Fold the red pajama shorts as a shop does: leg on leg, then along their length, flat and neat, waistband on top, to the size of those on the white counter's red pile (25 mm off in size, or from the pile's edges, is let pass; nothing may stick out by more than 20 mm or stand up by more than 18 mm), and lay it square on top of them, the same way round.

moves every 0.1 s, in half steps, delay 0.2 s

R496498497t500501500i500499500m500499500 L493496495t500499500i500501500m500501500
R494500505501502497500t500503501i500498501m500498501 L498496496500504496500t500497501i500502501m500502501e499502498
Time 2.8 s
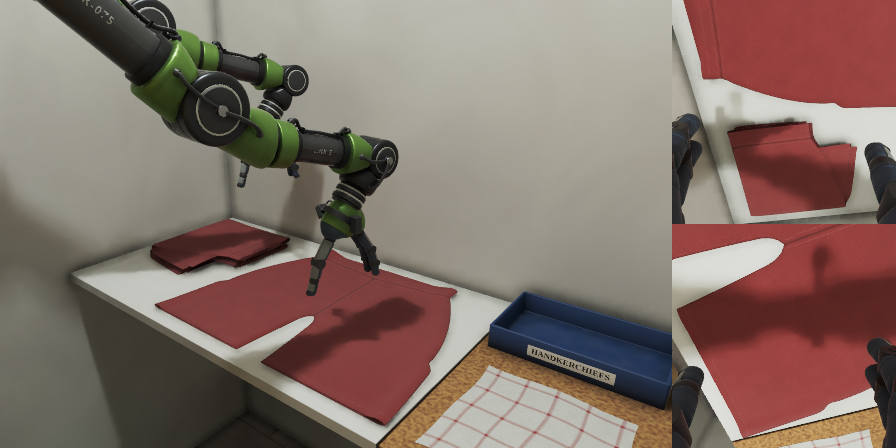C521 R504617477500600500578500562126t500425646i512574647m488574647e454530438 L460589564500600500422500438126t500575645i512426647m488426647e406502530

R491504514502504495500t500507503i500495502m500495502 L508498498502510490500t500493503i500506502m500506502e497510495
R488510524503508489500t500503501i500497501m500497501 L515498499502516486500t500496501i500503501m500503501e494520492
R484512531504510487500t500510503i500492502m500492502 L520500499502520483500t500490503i500508502m500508502e495518491
R482514534506510486500t500499499i500501499m500501499 L523498502504522482500t500501500i500499500m500499500e496516493
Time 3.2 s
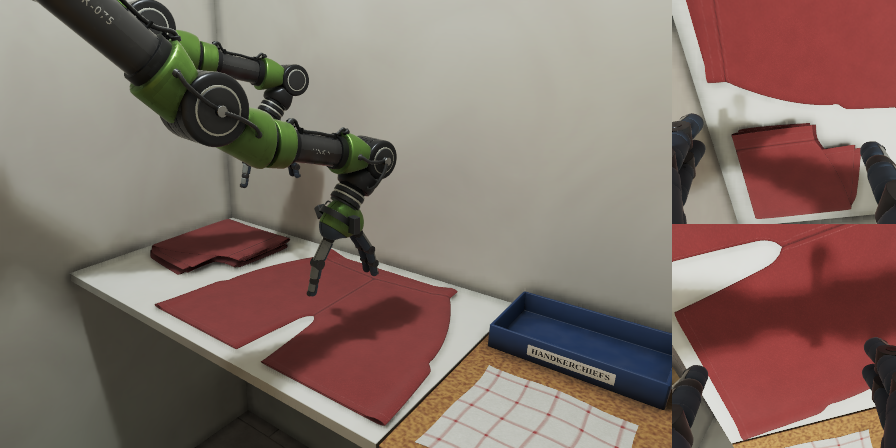C521 R504617478501600500579499561126t500428647i512572648m488572648e454531438 L461589564501600500420501439126t500572646i512428647m488428647e405503530

R479514538506512486500t500511502i500492502m500492502 L527496500503524480500t500490502i500508502m500508502
R477516539506514486500t500497497i500501498m500501498 L530496501505526479500t500503497i500499498m500499498
R478514540506514486500t500503501i500497501m500497501 L531494500504530478500t500497501i500503501m500503501
R474516541508516485500t500512502i500490502m500490502 L531494500505532479500t500488502i500510502m500510502
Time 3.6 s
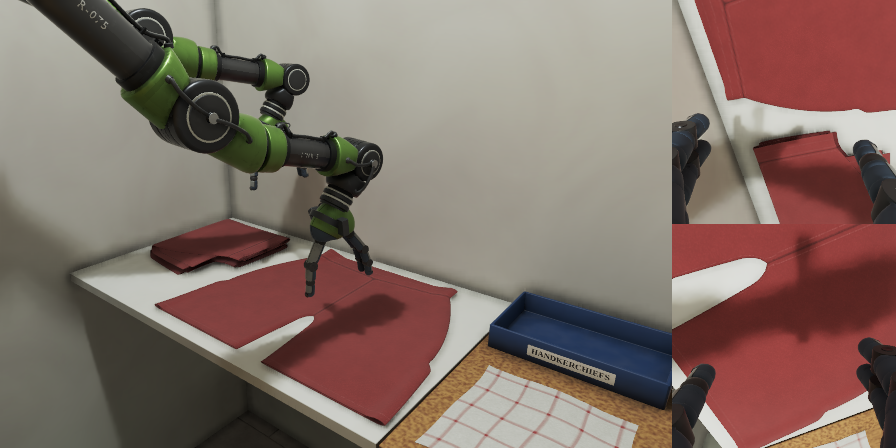C521 R502620484508600502582492557117t500434648i512567648m488567648e450533439 L466590565511599501414510450117t500567648i512432649m488432649e404507528

R472514541508516485500t500499499i500501499m500501499 L531494500505532479500t500501499i500499499m500499499
R468514543509518486500t500506500i500496500m500496500 L533490499507534478500t500494500i500505500m500505500
R466514542509520486500t500492496i500506497m500506497 L531490495507536478500t500509496i500494497m500494497
R462514544511520487500t500497497i500501498m500501498 L529488494510538479500t500503497i500498498m500498498
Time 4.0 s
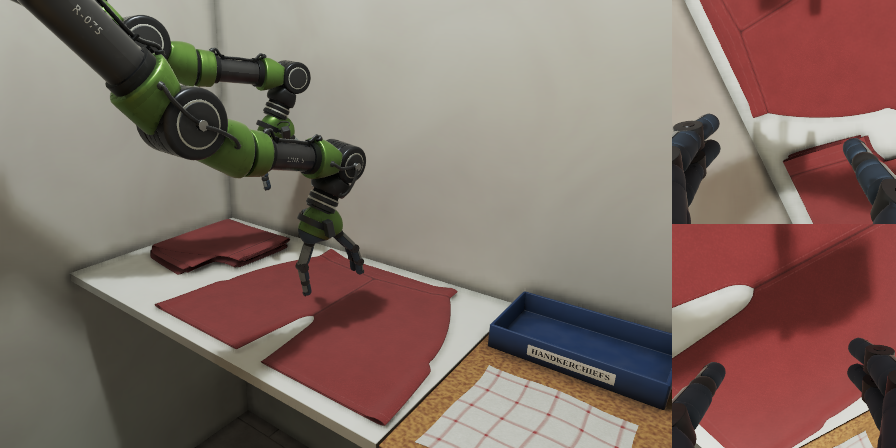C521 R498623492518598505586481547105t500440649i512562649m488562649e445536439 L473589565524597500408523468105t500561649i512438649m488438649e403510526

R459512543511522487500t500498498i500501498m500501498 L529486494510540479500t500503497i500499498m500499498
R454512542511522490500t500502499i500498499m500498499 L526486493511540481500t500498499i500502499m500502499
R453512540511524490500t500503500i500497500m500497500 L526484493509542482500t500496499i500503499m500503499
R449512540512524492500t500504500i500496500m500496500 L523484493510542484500t500495500i500504500m500504500
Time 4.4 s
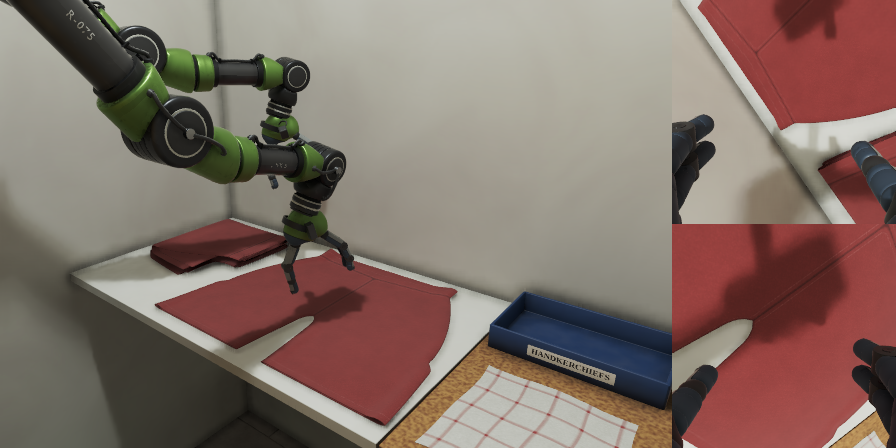C521 R492626500526596508589473536109t500437646i512563647m488563647e440539439 L479588565536593498407535490109t500564646i512437647m488437647e402515524

R446512539512526494500t500502500i500499500m500499500 L522482491512544485500t500496500i500504500m500504500
R445510537512526496500t500512501i500491501m500491501 L517482489513544486500t500496500i500505500m500505500
R440510533512528496500t500503500i500497500m500497500 L514482488514544488500t500495501i500503501m500503501
R438508532511528499500t500504500i500496500m500496500 L511482487512544489500t500485501i500510501m500510501
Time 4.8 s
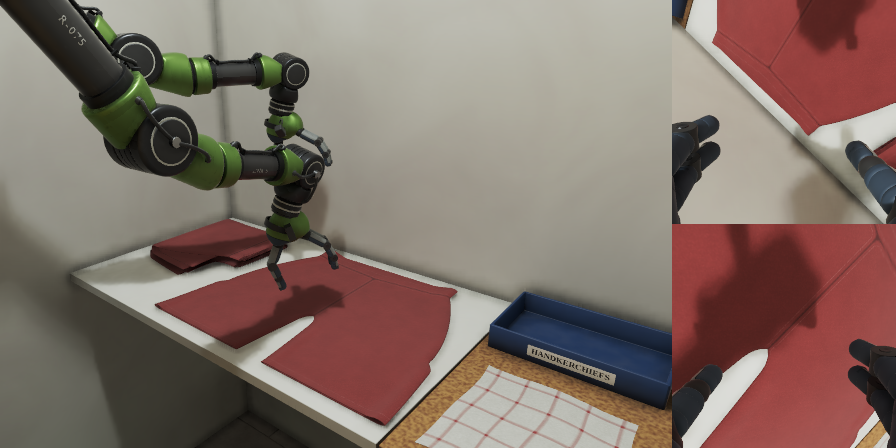C521 R484628507532594509592467521102t500441646i512560647m488560647e434542439 L483585564543590494411543515100t500559645i512441647m488441647e400518522

R433510528511528499500i500497499m500497499 L509482486513544491500t500496500i500504500m500504500
R431508528510526502500t500503499 L504482487514546493500t500498499
R429510523511526503500t500503500i500496500m500496500 L501480488515546494500t500498499i500501499m500501499
R428506521509528504500t500504500i500495500m500495500 L496480488516544496500t500486499i500509500m500509500
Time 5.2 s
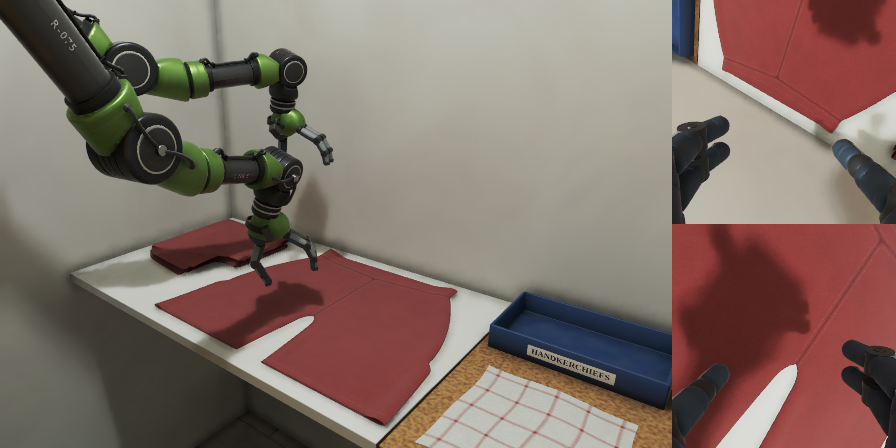C521 R474630512535593509594465504090t500447646i512553647m488553647e428544437 L486582562546588489421546540084t500550646i512448647m488448647e398522519

R426508518508528507500t500508500i500493500m500493500 L494480488517544498500t500498500i500503500m500503500
R425506516508528507500t500517499i500487500m500487500 L491480487518542500500t500501500i500504500m500504500
R423508512507526510500t500502500i500498500m500498500 L489482488519542502500t500502501i500500499m500500499
R421506509507526510500t500510499i500490500m500490500 L486480487517540502500t500496500i500501500m500501500
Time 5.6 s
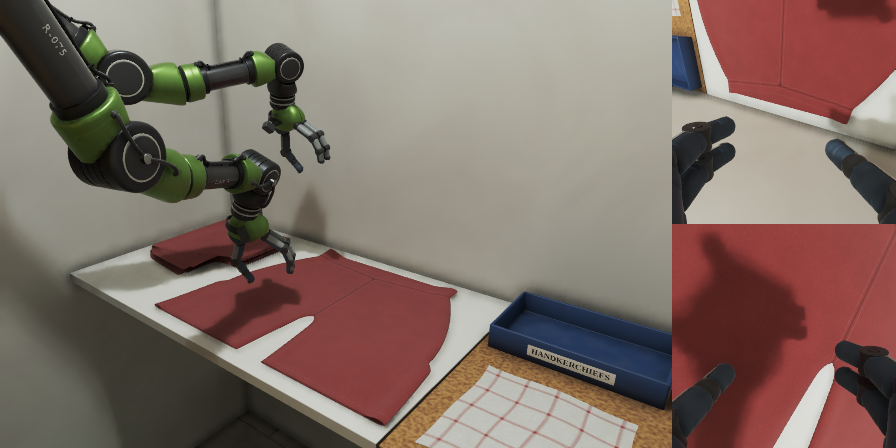C521 R464631515534594509594467489080t500451646i512549647m488549647e422547435 L486580560545588485433544560072t500542645i512453647m488453647e396526517

R420506507506526512500t500498500i500498500m500498500 L483482489518540504500t500486499i500507500m500507500
R419504504505526513500 L481482489518538504500t500499500i500502500m500502500
R420504503505524513500t500498500i500499500m500499500 L478482491519538506500t500489498i500512499m500512499
R421504500503524514500 L476482492517536507500t500502500i500504500m500504500
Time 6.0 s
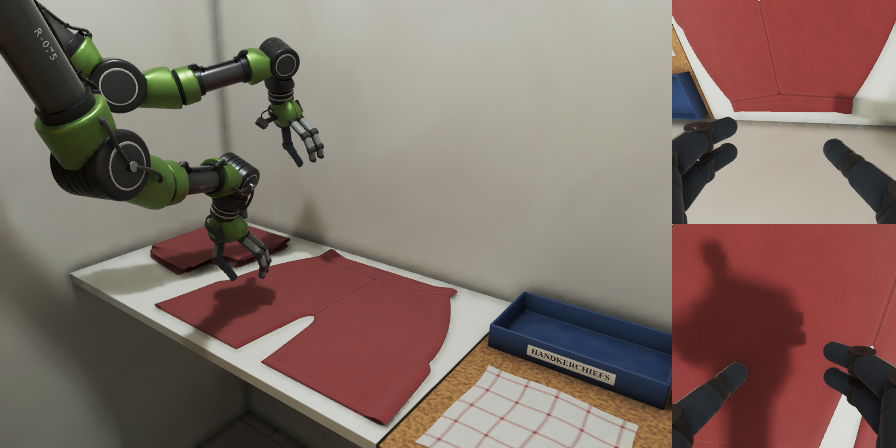C521 R451632517530595507593473474061t500462645i512540647m488540647e417549432 L484577559540590484449536578069t500541645i512455647m488455647e394529514

R423504499503524514500t500501500i500499500m500499500 L477482494518534509500t500494500i500503500m500503500
R424502496502522517500t500504500i500497500m500497500 L475482495516532510500t500503501i500501500m500501500
R425502494502522517500t500512499i500491499m500491499 L475482495516530510500t500500501i500501500m500501500
R427500493501520515500t500503500i500497500m500497500 L473482496516530510500t500499500i500502500m500502500
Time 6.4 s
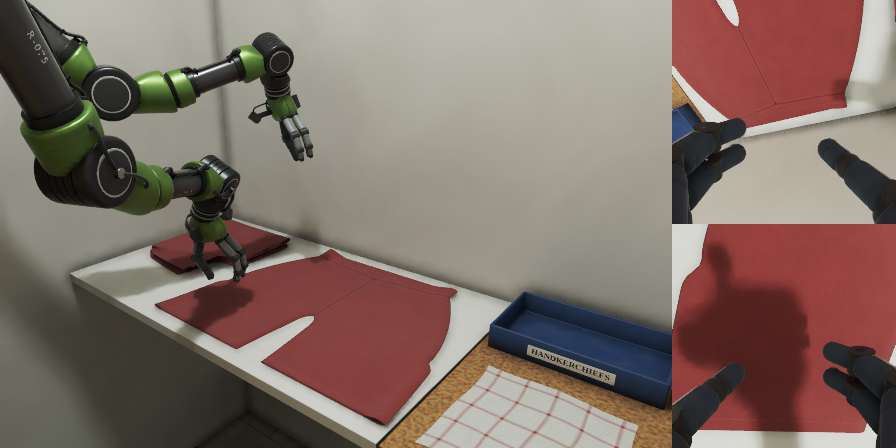C521 R436633518522597505589482459063t500460645i512539647m488539647e413551429 L480574558532594486468524592056t500535645i512462646m488462646e391533512

R428500492499520516500t500513498i500489499m500489499 L473482496516528510500t500493499i500504500m500504500
R431498493499518516500t500499500i500500501m500500501 L472482499516526510500t500497499i500502500m500502500
R435498491499518516500t500499500i500499500m500499500 L472482499514524511500t500490498i500508499m500508499
R438500489498516514500t500496501 L472484499514522511500t500501500i500503500m500503500
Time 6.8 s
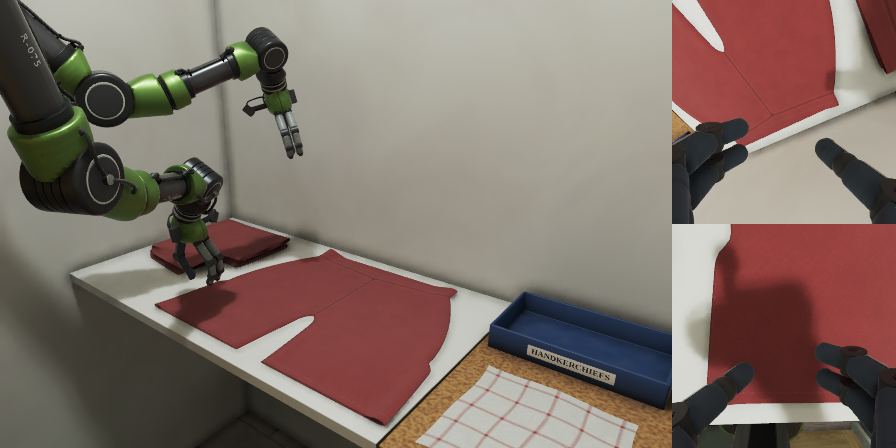C521 R425634517515599503586489449049t500467645i512533646m488533646e410553426 L476572557525596490481515597053t500534645i512464646m488464646e389535509

R441498490498514514500t500499501i500499500m500499500 L477482498514522509500t500495500i500504500m500504500
R445498490498514514500t500503500i500497500m500497500 L477484498514520509500t500504502i500501501m500501501
R447496489498512514500t500507499i500494499m500494499 L477486498512518510500t500503501
R461496491498510510500t500501500i500501500m500501500 L481488498509514509500
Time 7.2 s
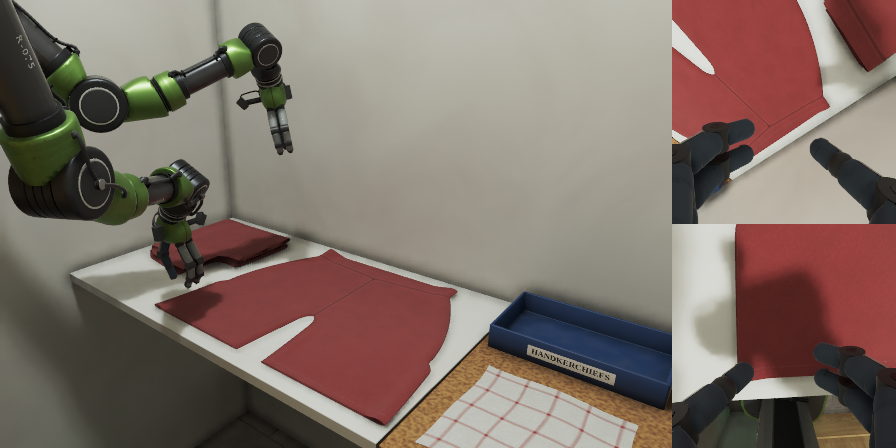C521 R414634515506600501580496441047t500467645i512531647m488531647e408554423 L471569558518598496495505600043t500529645i512469646m488469646e387537508

R477496494t500498500i500502500m500502500 L488492499
Rt500497501
R496500497
hold
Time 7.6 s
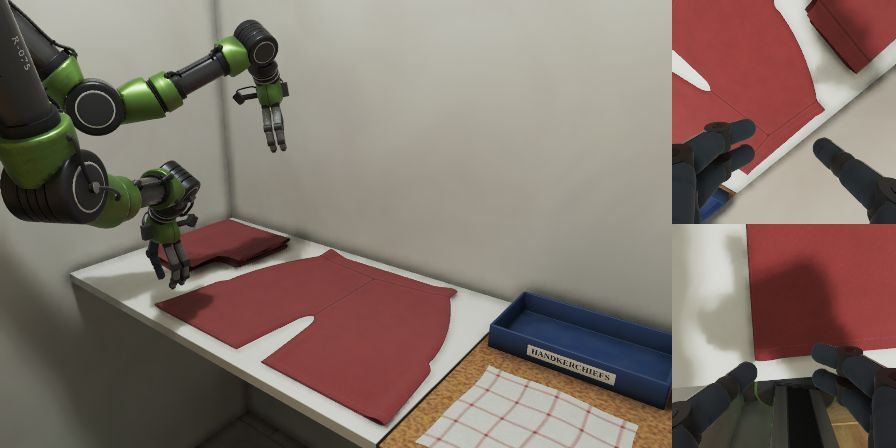C521 R408633514500600500577500437044t500469645i512530646m488530646e406554421 L468567558514599499503501600046t500532646i512469647m488469647e385539507

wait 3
L498498496
R498498496 L497496495
hold
hold
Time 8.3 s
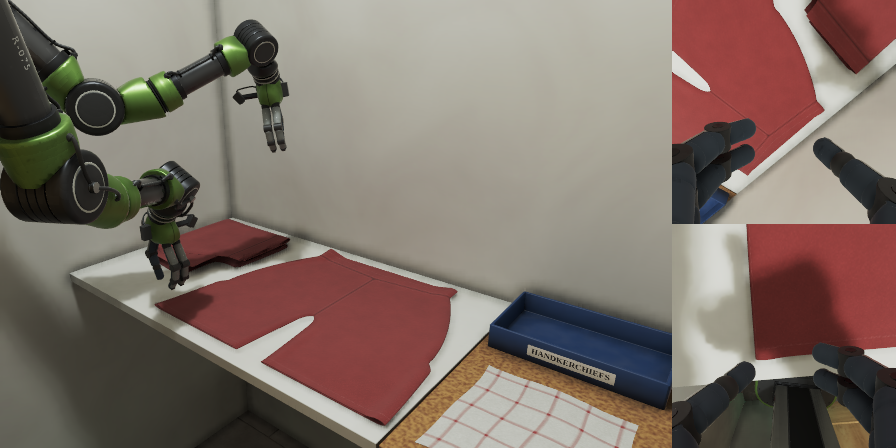C521 R407633514500600500577500437046t500468646i512531646m488531646e406554421 L468567558513599499503501600046t500532646i512469647m488469647e385539507

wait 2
R499502498
R499508498
R500514500
R500518500
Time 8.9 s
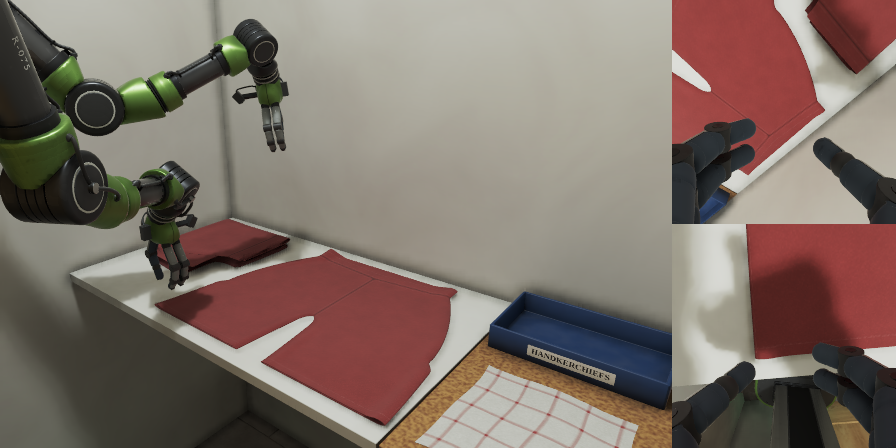C521 R407633514500600500577500437046t500468646i512531646m488531646e406554421 L468567557513599499503501600046t500532646i512469647m488469647e385539506

R502522499
R502524499
R501526497
R499526498
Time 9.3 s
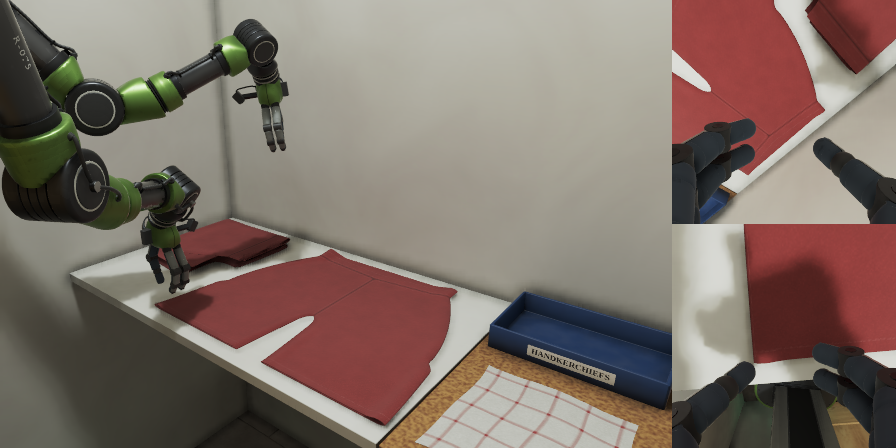C521 R408636514500600500577500437046t500468646i512531646m488531646e407554422 L468567557513599499503501600046t500532646i512469647m488469647e385539506

R500526500
R501528497
R502528499
R502526499
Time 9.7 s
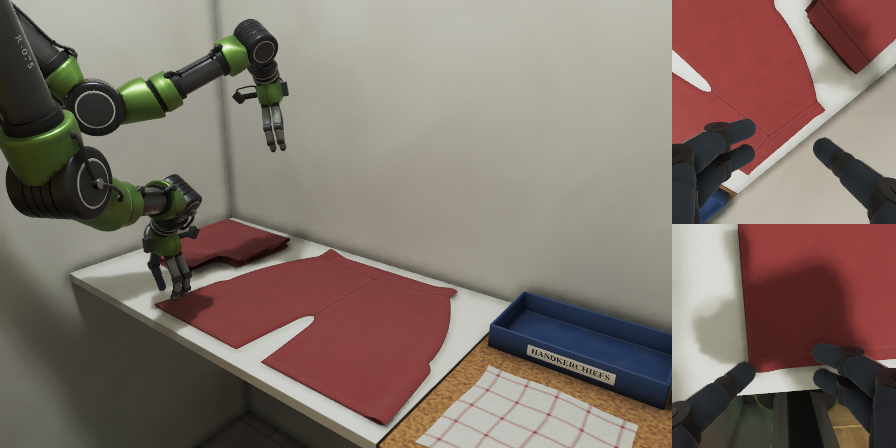C521 R408641514500600500577500437046t500468646i512531646m488531646e407554424 L468567557513599499503501600046t500532646i512469647m488469647e385539506

R500524500
R499522498
R499518498
R501514497
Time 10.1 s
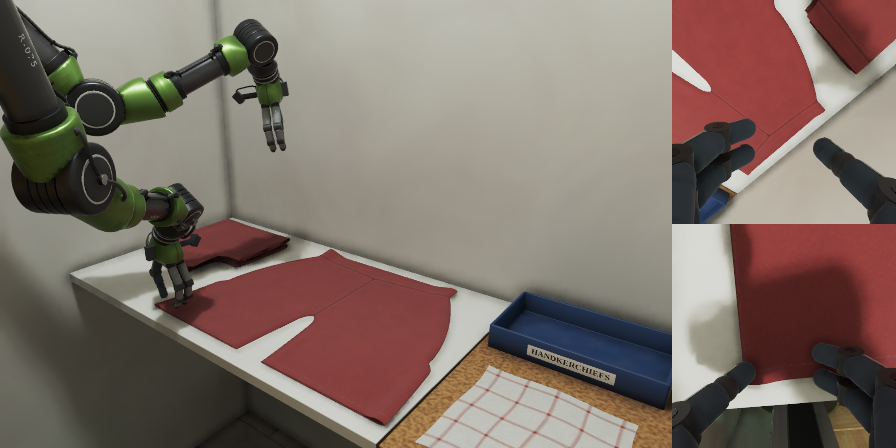C521 R408646514500600500577500437046t500468646i512531646m488531646e408553426 L468567557513599499503501600046t500532646i512469647m488469647e385539506

hold
R499504498
hold
hold
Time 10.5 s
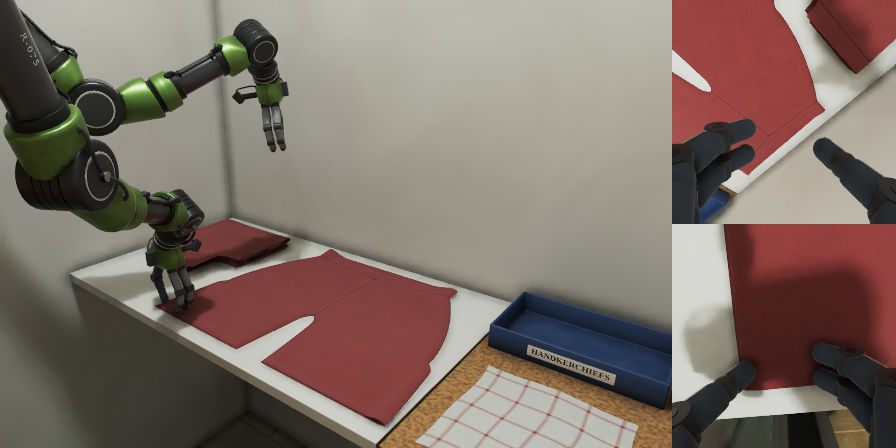C521 R408648514500600500577500437046t500468646i512531646m488531646e408552428 L468567557513599499503501600046t500532646i512469647m488469647e385539506

hold
R499502498503500501500
hold
R499504498
R499504498500500500500
R501504497t500506499i500496500m500496500
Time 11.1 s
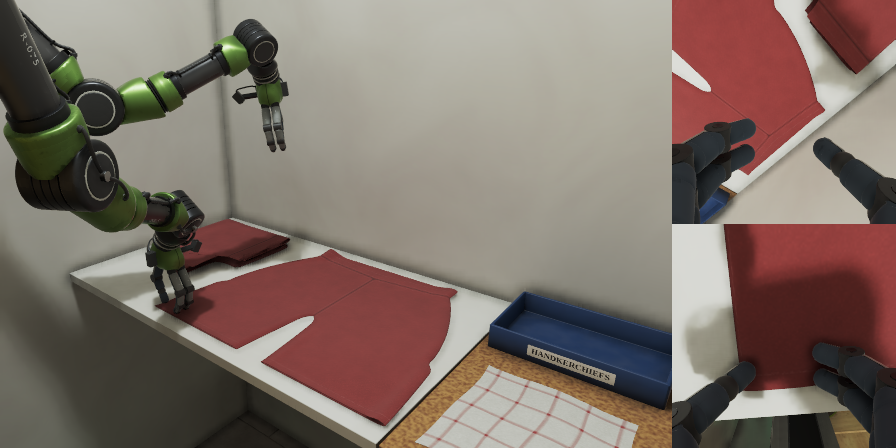C521 R408649514500600500577500436046t500468646i512531646m488531646e408552428 L468567557513599499503501600046t500532646i512469647m488469647e385539506

Rt500513497i500491499m500491499
R502504495t500522493i500484496m500484496
R502504495t500524490i500480494m500480494
R502502495t500515495i500485497m500486497
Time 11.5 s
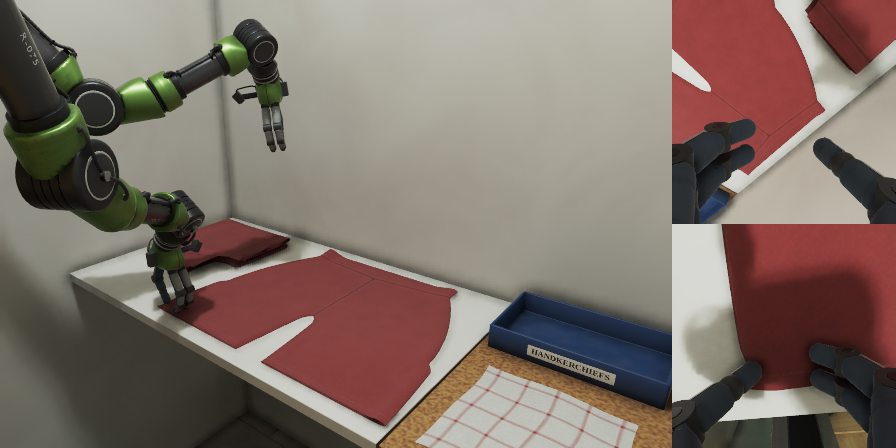C521 R409649514500600500577500436038t500473645i512528646m488528646e408552428 L468567557513599499503501600046t500532646i512469647m488469647e385539506

R502498495t500504500i500494500m500494500
R502498495t500495504i500501502m500501502
Rt500489505i500507503m500506503
R502500495t500485505i500510503m500510503
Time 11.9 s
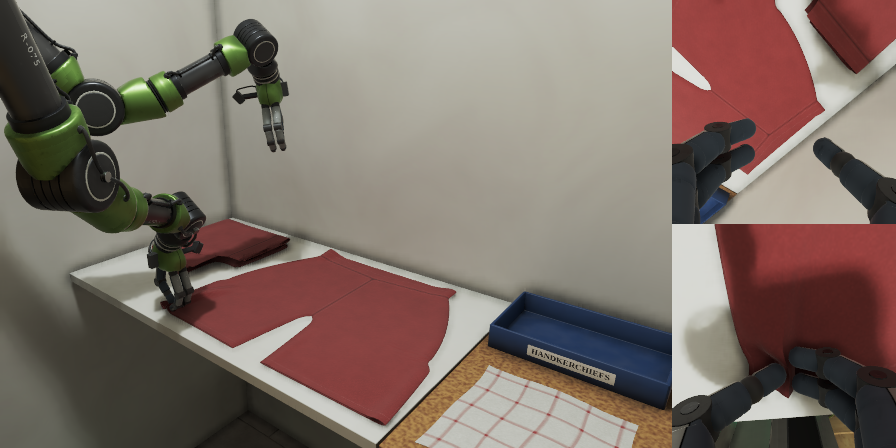C521 R409649514500600500577500436003t500493639i512512643m488513643e408552427 L468567557513599499503501600046t500532646i512469647m488469647e385539506

R502500495t500488504
R504500494i500508503m500508503
R504502494i500504502m500505502
R504502494t500504499i500498500m500498500
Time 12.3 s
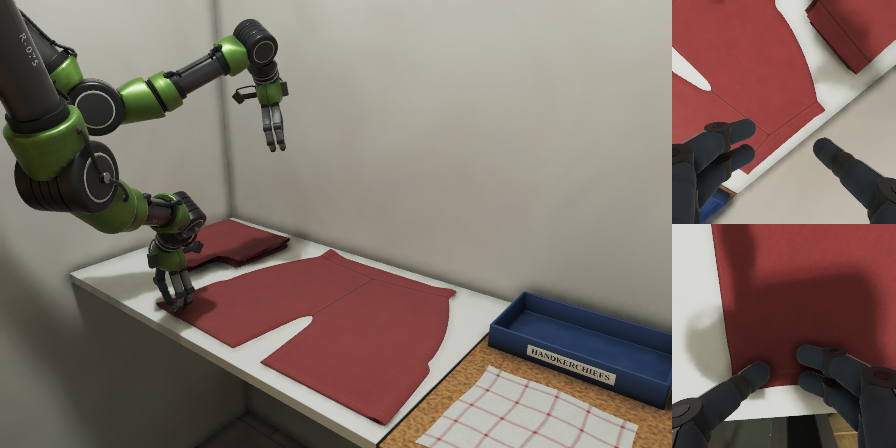C521 R410649513500600500577500436023t500479644i512519645m488519645e408552427 L468567557513599499503501600046t500532646i512469647m488469647e385539506

R504504494t500511497i500492498m500493498
Rt500514495i500490497m500490497
R502502495t500509497m500493498
Rt500502500i500497500m500497500
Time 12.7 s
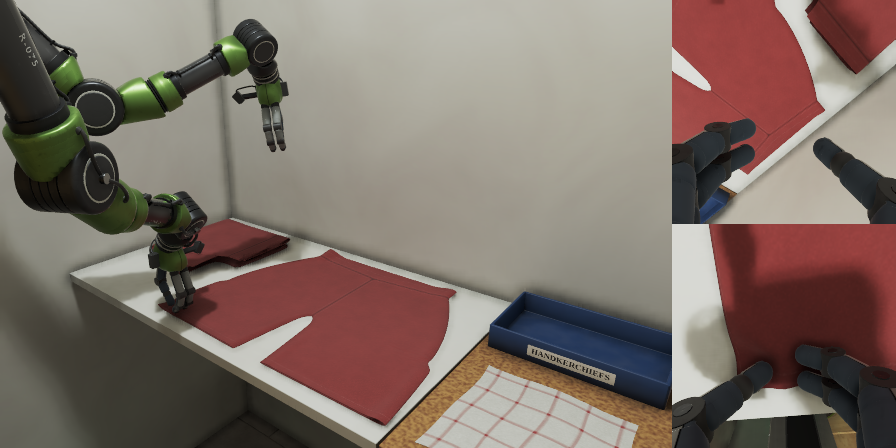C521 R410649513500600500577500437014t500485643i512516645m488516645e408553426 L468567557513599499503501600046t500532646i512469647m488469647e385539506

Rt500498502i500501501m500501501
Rt500496503i500502502m500502502
Ri500503502
Rm500502502
Rt500498501
hold
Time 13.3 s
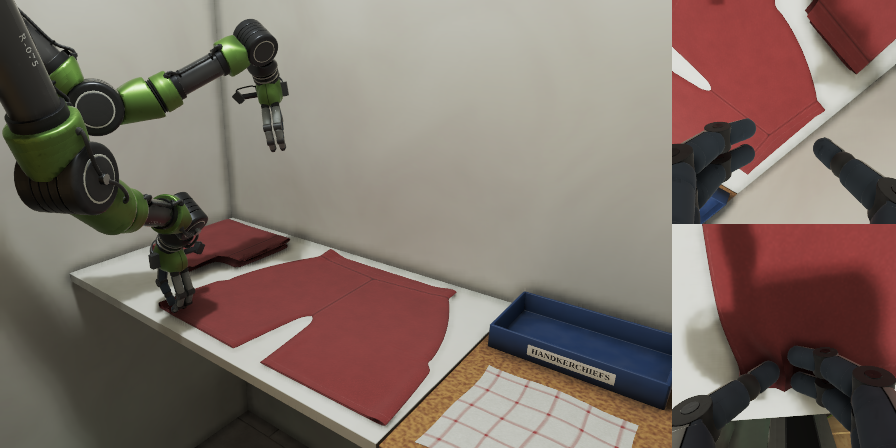C521 R410649512500600500577500436007t500488643i512512645m488512644e408553426 L468567557513599499503501600046t500532646i512469647m488469647e385539506

hold
Rt500498501i500502501m500503501
Rt500496501i500504501m500504501
Rt500494501i500505501m500506501
Ri500506501
Rt500495501i500506501m500506501
Ri500503502m500504502
Rt500502500i500499500m500500501
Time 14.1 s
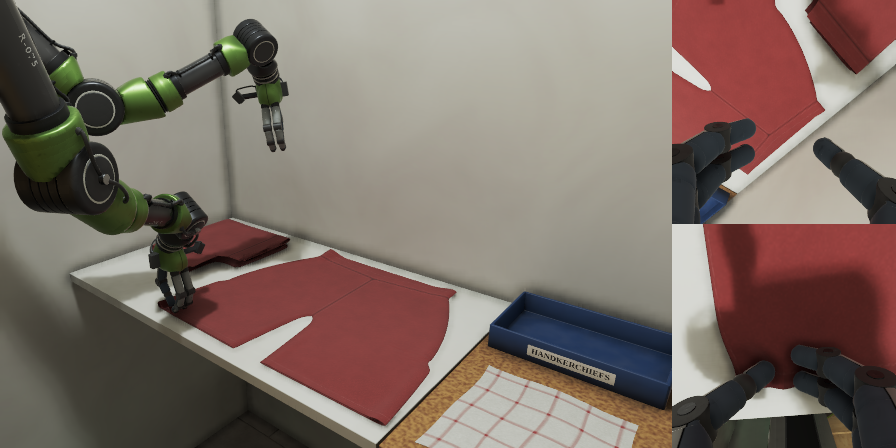C521 R410649512500600500577500436015t500483644i512515646m488515645e408553426 L468567557513599499503501600046t500532646i512469647m488469647e385539506

Rt500509497i500493498m500494498
Rt500517493i500487495m500488496
Rm500488496
Rt500507498i500494499m500494499
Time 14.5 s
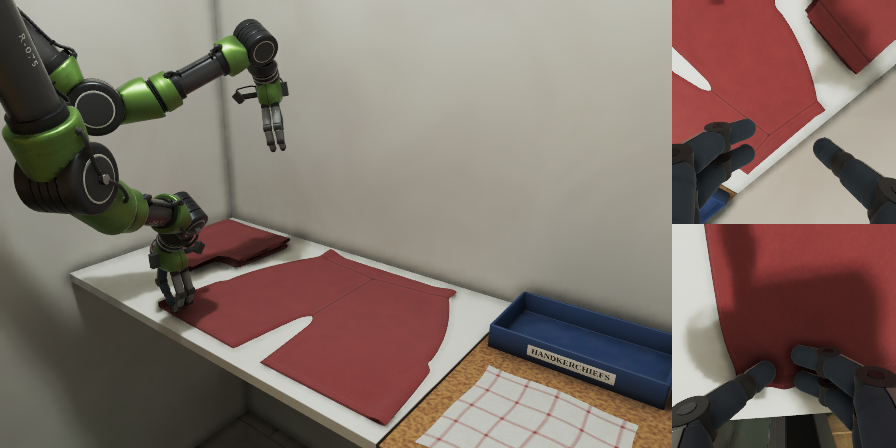C521 R410649512500600500577500436009t500487643i512513645m488513645e408553426 L468567557513599499503501600046t500532646i512469647m488469647e385539506

R499498498t500501500i500499500m500498500
Ri500498500
Rt500501500i500499500m500498500
Rt500499502i500501501m500500501
Rt500504499i500496499m500496499
R501500497t500510496i500491497m500491497
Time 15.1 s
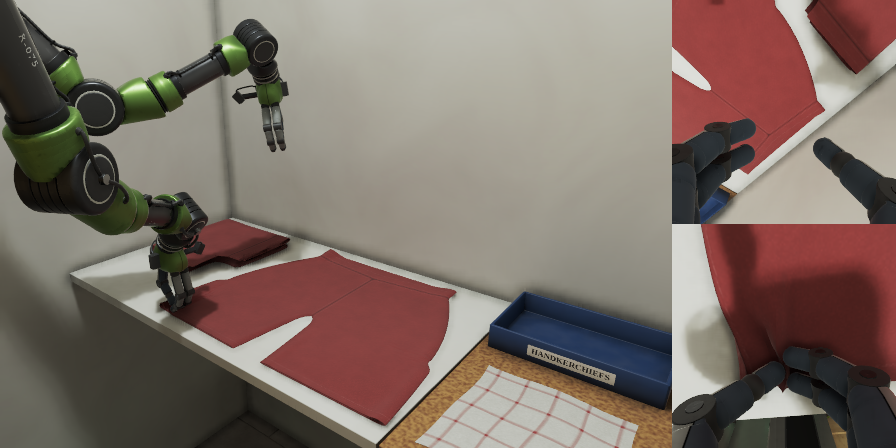C521 R411649512500600500577500436000t500492643i512508644m488509645e408553426 L468567557513599499503501600046t500532646i512469647m488469647e385539506

Rt500519489i500484493m500484493
Rt500518490
Rm500485493
R499500498t500522487i500482491m500481491
Rt500523485i500481490m500480490
Rt500524485
Ri500481490m500481490
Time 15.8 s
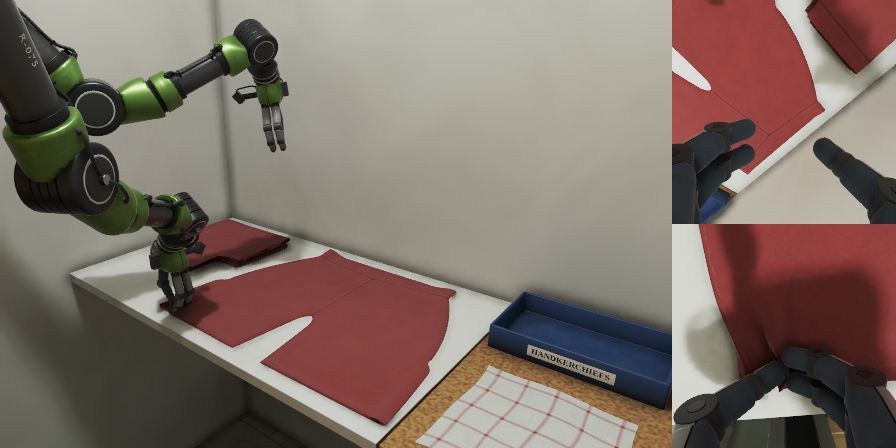C521 R411649512500600500577500436000t500493642i512507644m488508644e408553426 L468567557513599499503501600046t500532646i512469647m488469647e385539506

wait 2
R499496498
R501492497
R501488497501500502500
R498484496
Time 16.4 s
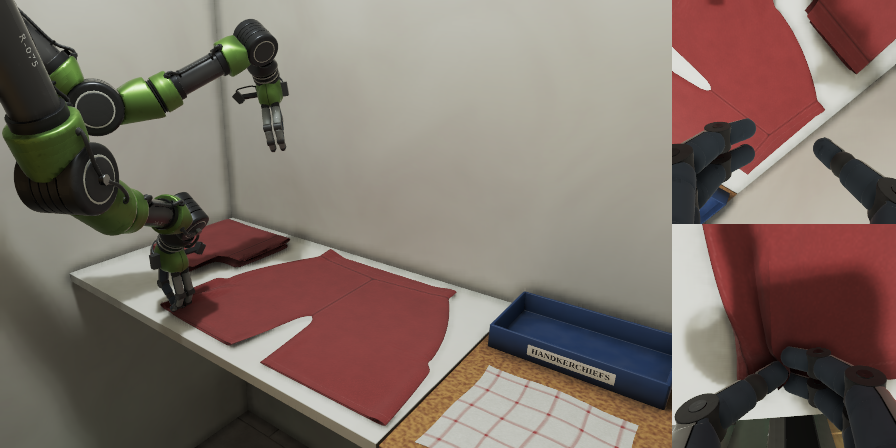C521 R411649512500600500577500436000t500494641i512507644m488506644e408553426 L468567557513599499503501600046t500532646i512469647m488469647e385539506

R498482496
R499478498
R501478497503500501500
R503476496
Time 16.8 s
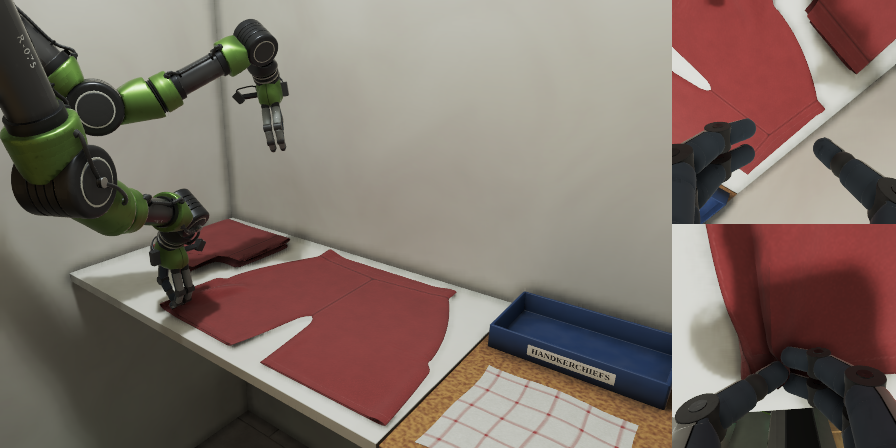C521 R411647512499600500577501436000t500494641i512507644m488505644e408553424 L468567557513599499503501600046t500532646i512469647m488469647e385539506

R504476494504500503500
R504474495502500504500
R509472495505500504500
R510472493505500506500
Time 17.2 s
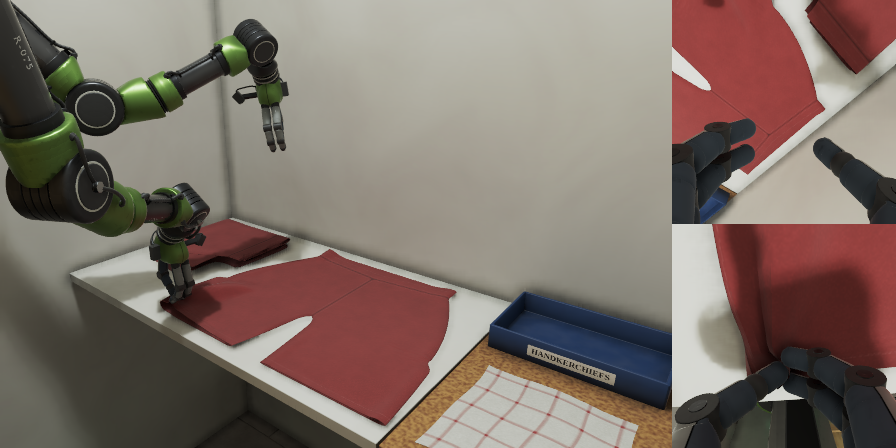C521 R412643511498600502577503436000t500494641i512507644m488505644e408554421 L468567557513599499503501600046t500532646i512469647m488469647e385539506

R512474492506500508500
R512474489506500508500
R513474491507500510500
R515476490507500510500
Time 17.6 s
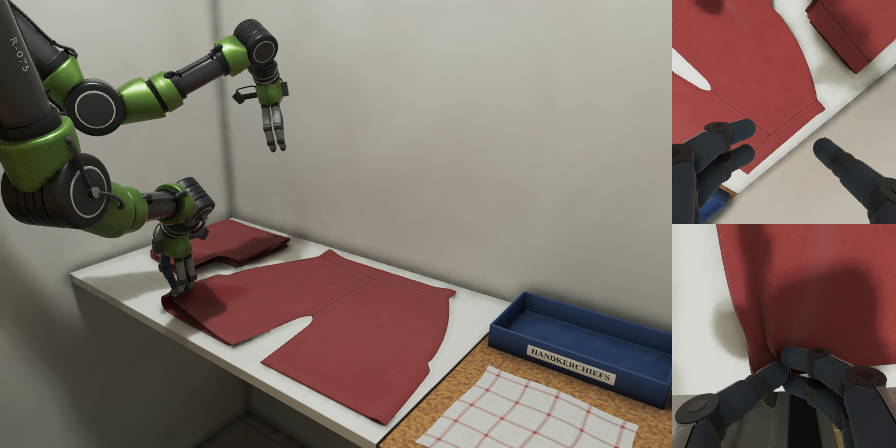C521 R413638511494600505577507437000t500495641i512507644m488505644e408555418 L468567557513599499503501600046t500532646i512469647m488469647e385539506

R513478491506500508500
R513480491505500506500
R512482492505500506500
R510484493505500504500
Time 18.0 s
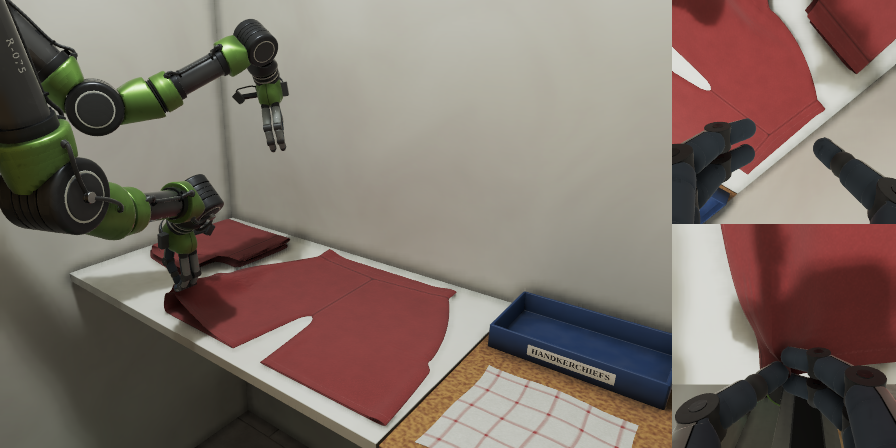C521 R416635509489599509576514437000t500495641i512507644m488505644e408555415 L468567557513599499503501600046t500532646i512469647m488469647e385539506

hold
hold
R499498498501500502500
hold
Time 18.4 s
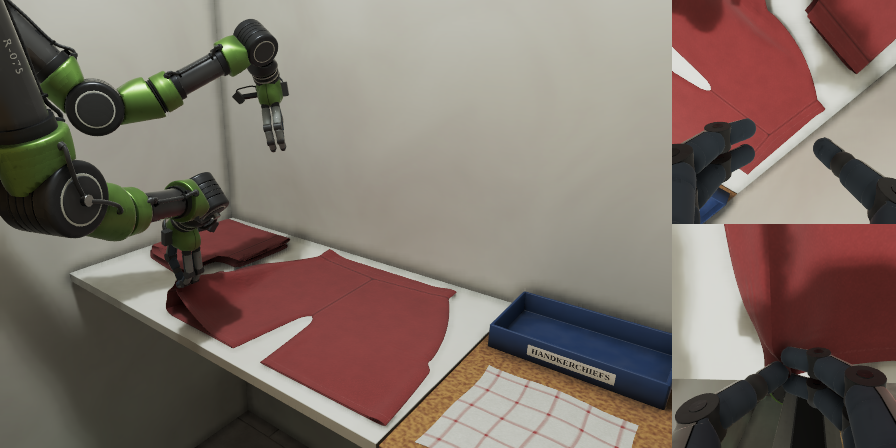C521 R417632509487599511576517437000t500495641i512507644m488505644e409556414 L468567557513599499503501600046t500532646i512469647m488469647e385539506

hold
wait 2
R497498499 L496498500 B500500499
R496498500 L493498504502498499500 B500500497
R493498504500498500500 L488500508 B500500495
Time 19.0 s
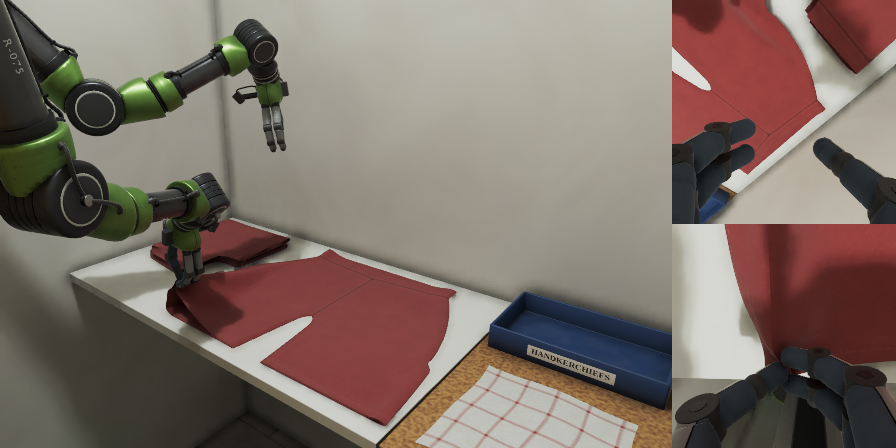C521 R417632509486598511576518437000t500495641i512507644m488505644e409556414 L468567557513599499503501600046t500532646i512469647m488469647e385539506

R489498505500496500500 L483500511500496500500 B500500493
R487500509500494500500 L479498515500496500500 B500501491
R485500510502494499500 L474498520500494500500 B500501488
R482498514502494499500 L470498524500494500500 B500501486
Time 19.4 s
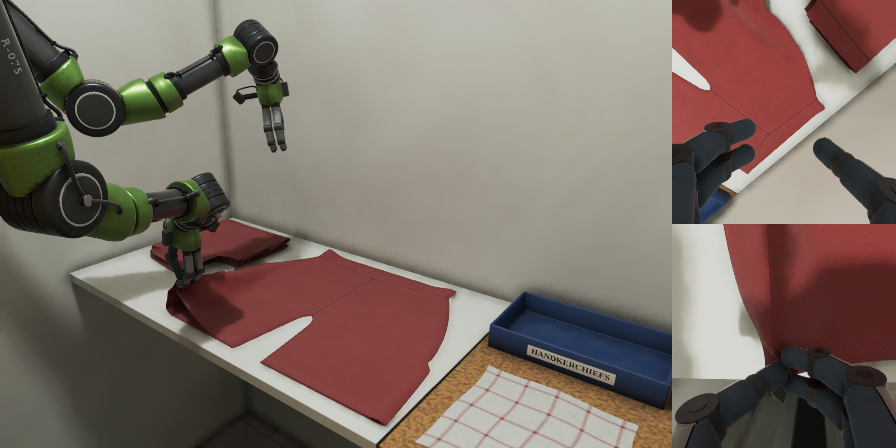C521 R418632508486598511576518437000t500495641i512507644m488505644e409556414 L469567557514599500503500600046t500532646i512469647m488469647e385539506

R479498515500492500500 L465498527500492500500 B500500485
R477498516500492500500 L463498528500492500500 B500501484
R475498517500492500500 L460498532500490500500 B499501482
R473498518500490500500 L457498535500490500500 B499501480
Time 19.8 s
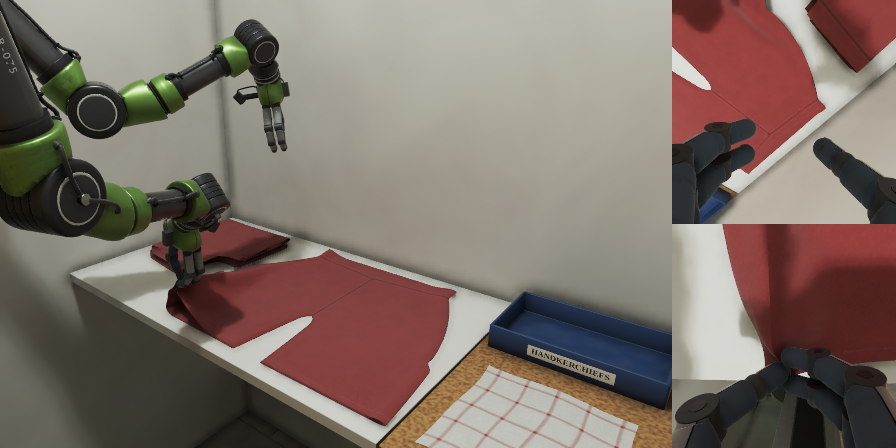C521 R418632508486598512576518437000t500495641i512507644m488505644e408555414 L469567557514599499503500600046t500532646i512469647m488469647e386540506

R470498520500490500500 L452498538500490500500 B500501479
R470498520500488500500 L450498539502490499500 B500501478
R469500523500488500500 L448500543500488500500 B500501477
R469500523500488500500 L446500544500488500500 B500501476
